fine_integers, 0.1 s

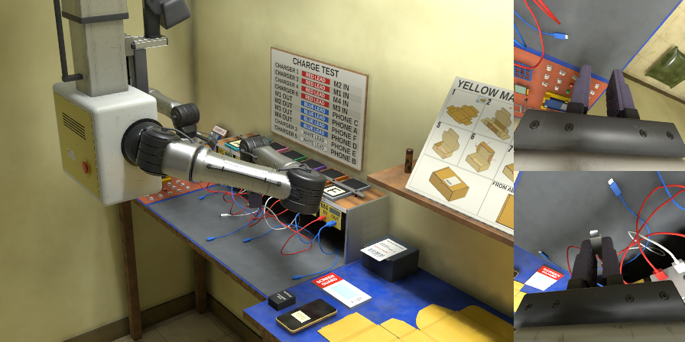R 378 -177 976, 0 0 -100, 55 84 1, 11. L 348 172 993, 1 0 -100, -95 -31 -1, 23. Camera -680 -1661 1854, 54 75 -39, 81 -58 0
37785,-17731,97640,8975,30089,80,1084,34833,17223,99319,-25368,18476,-93,2284

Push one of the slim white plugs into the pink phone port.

37779,-12424,102141,15164,27515,-56,0,33366,20493,99219,-21082,23265,-101,2284
